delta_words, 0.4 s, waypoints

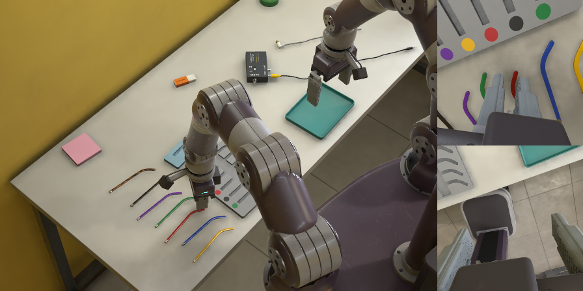R 269 1272 1138, 0 100 0, 76 0 65, 94. L -31 1509 978, 0 100 1, 23 1 -97, 17. Camera 1546, 1 80 61, 100 -1 0

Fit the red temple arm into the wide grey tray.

R right 0 tipaway 0 L right 3 down 8 near 5 ccw 1
